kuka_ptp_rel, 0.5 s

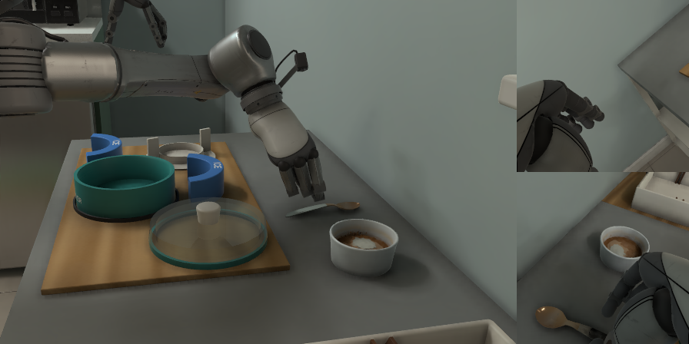R joints 93 31 -88 63 68 -86 140, 864 -156 799, 34 20 -92, 19 -97 -14, 14, tips 16 29 122, 17 73 124, 7 47 80, -11 43 71. L joints 59 98 -31 129 87 -78 52, 541 389 956, 0 0 -100, -100 0 0, 104, tips 9 10 133, 25 -112 135, 6 -113 135, -11 -113 131. Torso joints 459. Base. Camera 696 -894 1118, 11 93 -36, 99 -11 2

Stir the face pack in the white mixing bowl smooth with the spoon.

R: PTP_REL {A1 -2.10, A2 -1.20, A3 -0.26, A4 -0.76, A5 -1.44, A6 0.72, A7 1.75}
R: GRIP(14.6)
